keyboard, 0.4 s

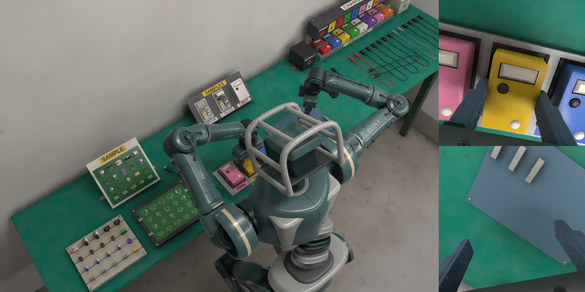R 303 1343 1178, -2 97 25, -14 25 -96, 96. L 60 1434 963, 0 100 0, 80 0 60, 53. Base. Camera 1474, -3 81 59, 100 3 0

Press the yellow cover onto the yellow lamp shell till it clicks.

L> z15
